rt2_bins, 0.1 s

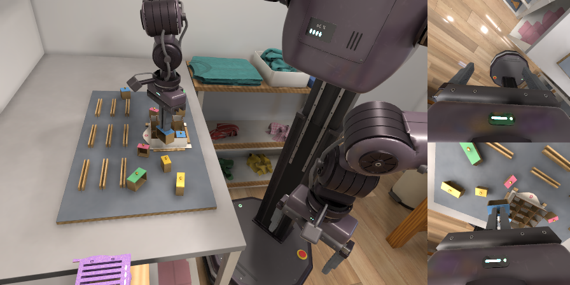R 377 -278 128, 0 0 -100, -7 -100 0, 6. L 407 177 111, 0 0 -100, 0 -100 0, 110. Base. Camera 771 192 564, -63 -47 -62, -67 73 14

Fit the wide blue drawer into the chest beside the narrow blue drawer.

0 109 119 128 128 126 102 255 128 128 128 128 128 128 0 128 128 128
